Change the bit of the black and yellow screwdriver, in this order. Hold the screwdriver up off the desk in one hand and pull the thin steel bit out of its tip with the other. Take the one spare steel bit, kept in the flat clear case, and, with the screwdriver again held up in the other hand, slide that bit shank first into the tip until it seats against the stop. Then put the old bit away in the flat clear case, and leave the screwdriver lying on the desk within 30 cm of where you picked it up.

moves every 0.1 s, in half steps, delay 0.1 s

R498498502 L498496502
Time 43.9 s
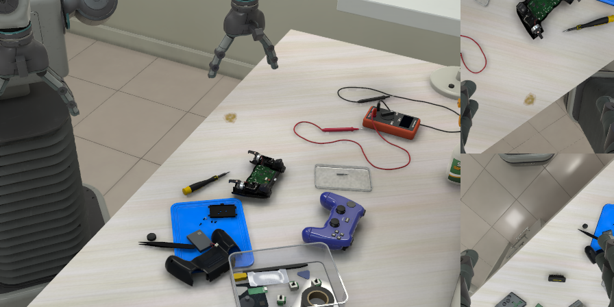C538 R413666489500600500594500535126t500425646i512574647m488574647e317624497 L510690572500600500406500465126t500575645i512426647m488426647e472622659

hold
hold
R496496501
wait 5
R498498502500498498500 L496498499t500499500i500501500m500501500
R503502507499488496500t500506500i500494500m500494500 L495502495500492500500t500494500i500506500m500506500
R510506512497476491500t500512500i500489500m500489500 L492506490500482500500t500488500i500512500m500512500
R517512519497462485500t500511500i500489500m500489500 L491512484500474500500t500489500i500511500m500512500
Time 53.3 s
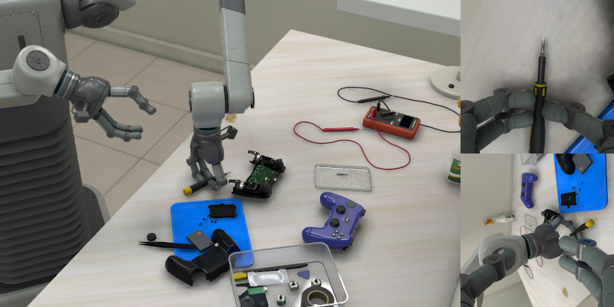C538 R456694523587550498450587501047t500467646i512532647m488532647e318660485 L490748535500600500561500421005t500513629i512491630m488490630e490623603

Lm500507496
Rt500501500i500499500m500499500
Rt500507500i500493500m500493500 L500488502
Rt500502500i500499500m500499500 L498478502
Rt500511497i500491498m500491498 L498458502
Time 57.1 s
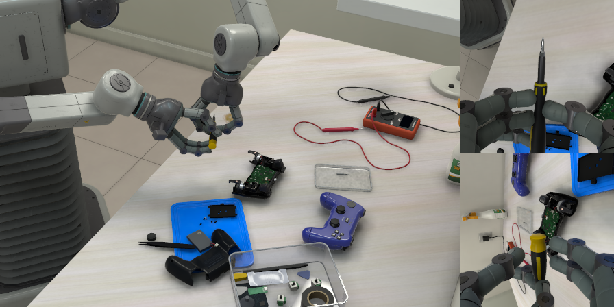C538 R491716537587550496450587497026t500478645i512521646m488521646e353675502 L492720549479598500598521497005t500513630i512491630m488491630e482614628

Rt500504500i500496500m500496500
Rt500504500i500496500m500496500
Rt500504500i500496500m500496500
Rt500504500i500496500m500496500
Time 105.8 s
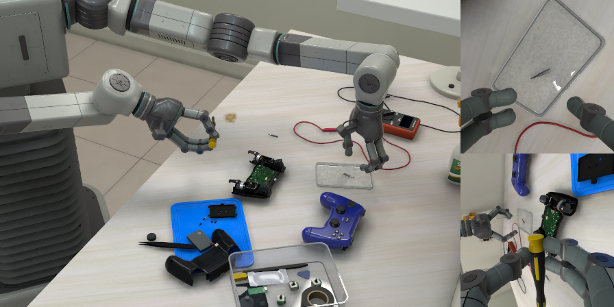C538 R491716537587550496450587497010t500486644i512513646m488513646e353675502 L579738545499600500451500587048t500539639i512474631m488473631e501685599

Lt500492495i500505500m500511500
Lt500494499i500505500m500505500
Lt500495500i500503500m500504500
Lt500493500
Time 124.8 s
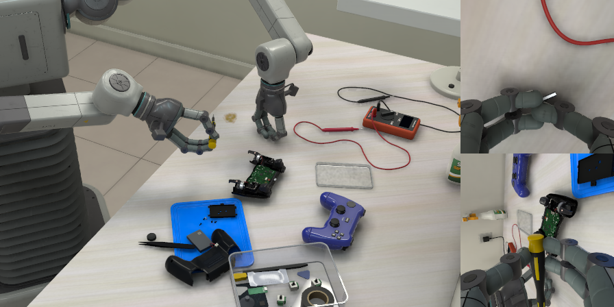C538 R491716537586550496450586497010t500486644i512513646m488513646e353675502 L528748582500600500557500418000t500503627i512497629m488500628e488642654

Lm500511493
Lt500485488m500512492
R491498496501502504500 L498494500i500515491
R482498487504504513500 L498488500
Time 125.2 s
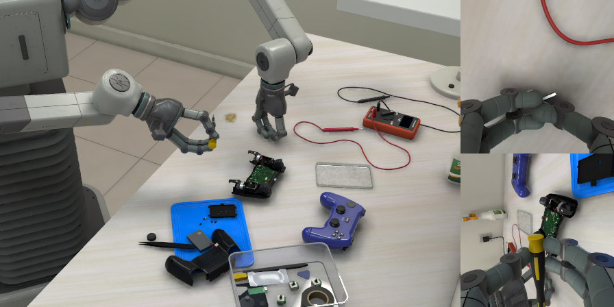C538 R491716536586550496449586497010t500486644i512513646m488513646e353675502 L528748582500600500557500418000t500503627i512497630m488501628e488642654

R470498476506508521500 L502474498
R459500466511514530500 L507456493t500499500i500502499m500498501
R450502459512518537500 L518444481
R449502456511518539500 L532440469500498500500t500484487i500515490m500513491
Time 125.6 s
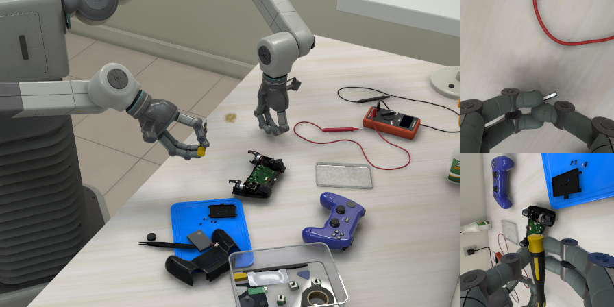C538 R484717530576565493435576507010t500486644i512513646m488513646e351665501 L529742581500600500557500418000t500503628i512497630m488499630e487641654

R447502454511518541500 L547450455500496500500t500484487i500514490m500514490
R447504456511520543500 L559466441500492500500t500488490i500511492m500511493e542562459
R447504456509522542500 L569482433500490500500t500491494i500509495m500506496e548586448
R449504456509522542500 L573488430498490498500t500492494e548604435
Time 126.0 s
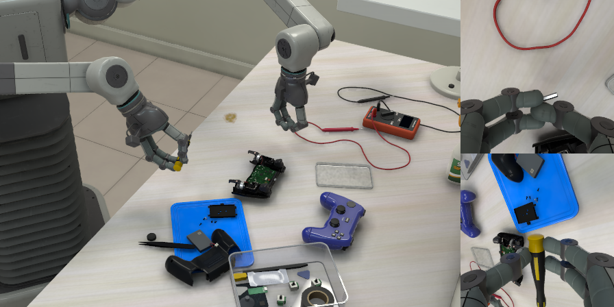C538 R474719521555583490420556520010t500486644i512513646m488513646e350654501 L539734572499600500560501420000t500502628i512497630m488501629e492647649

R450504459507522540500 L573494430500490498500t500490492i500510494m500508495
R452502461505522540500 L574494428500488498500t500488491i500511493m500510494
R457502466502518533500 L571500433500488498500t500486489i500513491m500511492
R468500476502514525500 L564504436498490498500t500485487i500514490m500512491
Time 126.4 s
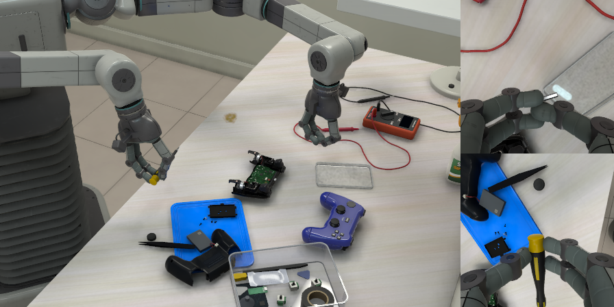C538 R462721511523597488411526538010t500486644i512513646m488513646e353652504 L557733555499600500567501426000t500503629i512498630m488501629e501671634

R478498484501510514500 L553512444500494498500t500484486i500515489m500513490
R489498494501504506500 L540522456501496496500
L530526467t500483486i500516489
L520522481
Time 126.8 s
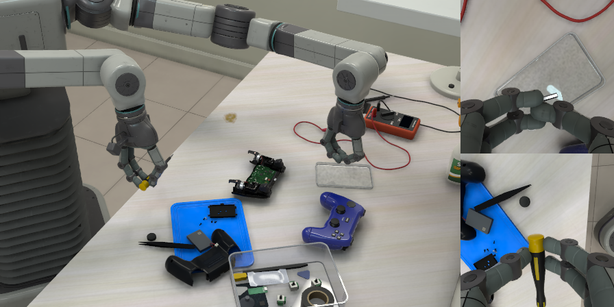C538 R459721508514598488411517543010t500486644i512513646m488513646e354652506 L568738544498600500570501429000t500502628i512498630m488502629e502684613

R498496502498500500500 L510512492
hold
hold
L498496502
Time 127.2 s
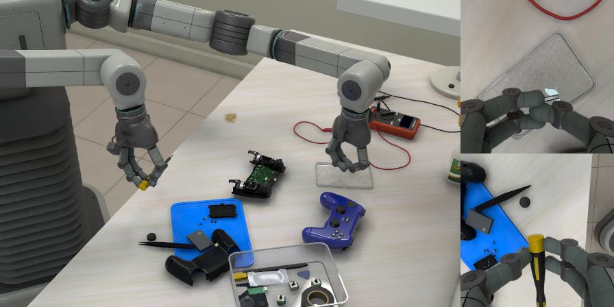C538 R459721508513598487411518543010t500486644i512513646m488513646e354652506 L571741542500600500570500429000t500499627i512502628m488502628e502685607

Lt500490492i500509494m500511493
Lt500493496i500505497m500509495
L495500503t500496498i500502499m500506497
L497508504t500499500i500499501m500504499
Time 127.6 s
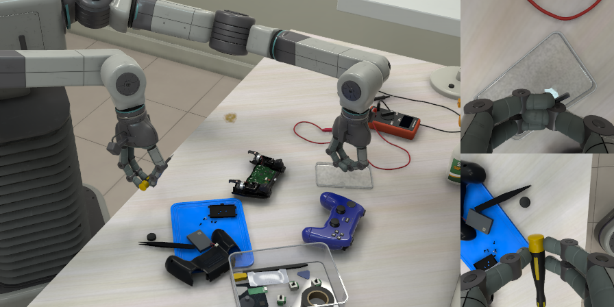C538 R459721508513598487411518543010t500486644i512513646m488513646e355652506 L571741541500600500570500429000t500495624i512507626m488503628e502685607

L497514504t500510505i500489505m500493503
L497520504
L497518504
L498514502
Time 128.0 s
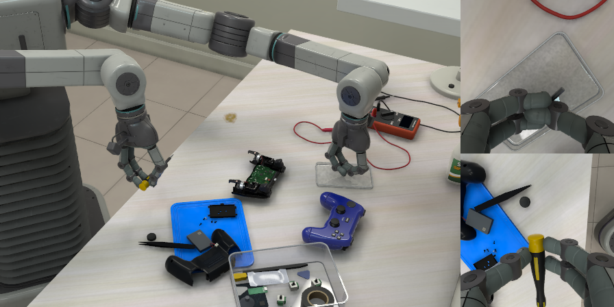C538 R459721508513598487411518543010t500486644i512513646m488513646e355652506 L571745542500600500570500429000t500497624i512504627m488501628e502686607

L496508501500500500500
L495504503
hold
hold
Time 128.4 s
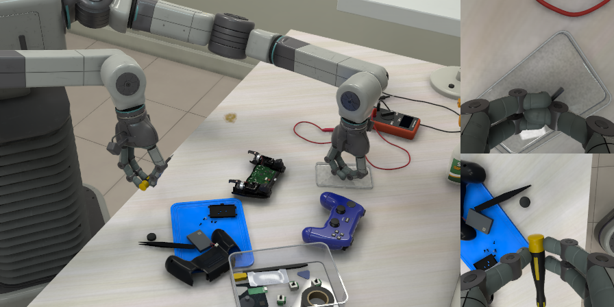C538 R459721508513598487411518543010t500486644i512513646m488513646e355652506 L571748542500600500570500429000t500497624i512504627m488501628e501687607

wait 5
Lt500509505i500491503m500494502
R496500501 L494494501t500512505i500488503m500491502
R496514501 Lt500516506i500485504m500487503
R496532499 L495496503t500517506i500484504m500486503
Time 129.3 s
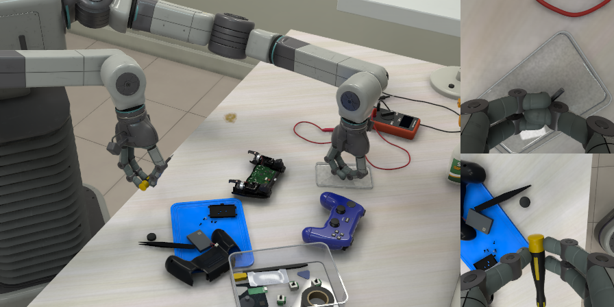C538 R459721508513598487411518543010t500486644i512513646m488513646e354652506 L571747542500600500570500429000t500497624i512504626m488501627e501687607

R498552502 Li500484505
R498562502e513534504 Lm500487505
R498562502e515530507
R496552499500500500500m500478490e511530506 Lt500516508i500486506m500486506
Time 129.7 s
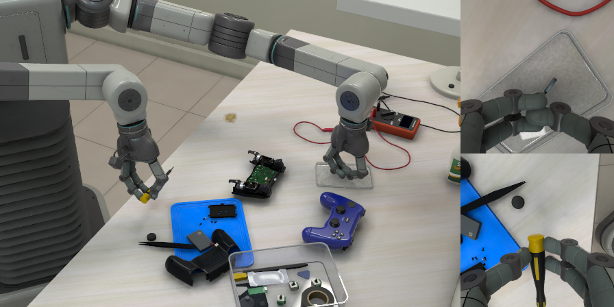C538 R459732508513598487411517543010t500486644i512513646m488513646e355657505 L571748542500600500570500429000t500499622i512500625m488500625e501687607

R496538501e511526506 Lt500517508i500486506
R498524502 Lt500517507i500485506
R498514502 Lt500517507m500485506
R498504502 Lt500517507
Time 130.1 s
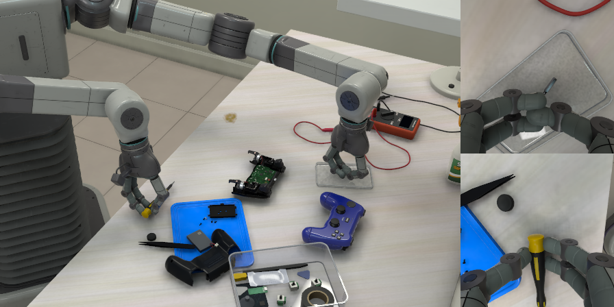C538 R459742508513598488411517543010t500487644i512513646m488514646e357661506 L571747542500600500570500429000t500499622i512500625m488500625e502687607

R498500502 Lt500517507i500484506
Lt500517507m500484506
Lt500517507
Lt500506502
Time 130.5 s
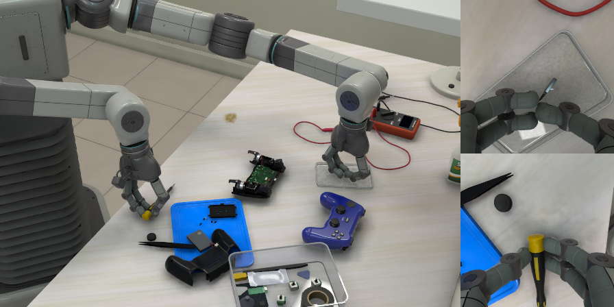C538 R459743508513598487411517543010t500487644i512513646m488514646e357662506 L571747542500600500570500429005t500511627i512489629m488490629e502687607

Rt500523488i500481491m500483493 L496494501t500504501i500496501m500496501
R496498501t500508497i500493498m500494498 L496488501t500507501i500492501m500492501
R496500501t500499500i500501500m500501500 L498478502i500493500m500494500
Rt500499500i500501500m500501500 L498464502t500504500i500496500
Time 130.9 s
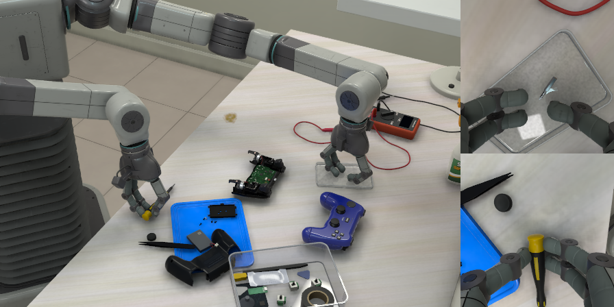C538 R459743508513598488411517543010t500486644i512513646m488514646e357662506 L571747542500600500570500429018t500518629i512483631m488483631e502687607

Rt500499499i500502500m500502500 L495454503t500501500
Rt500499499i500502500m500503500 L491444505
Rt500495500i500506500m500507501 L486440508
Rt500493500i500507500m500510501 L477440514t500499500i500501500m500501500
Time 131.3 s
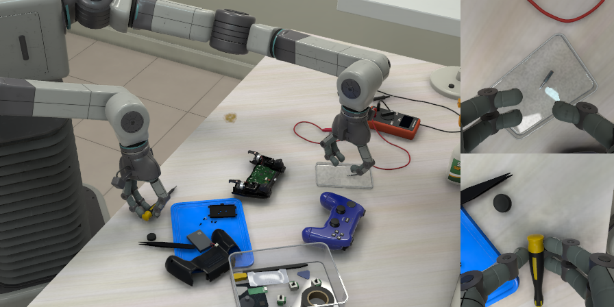C538 R459743508513598488411517543015t500483645i512515646m488514645e357662506 L571740542500600500570500429028t500523629i512478631m488478631e502685608

R498496502t500494501m500512502 L468444521
R498490502i500506501m500512502 L463452524
R498484502i500503501m500510502 L463458524
R496470501m500507501 L468464521
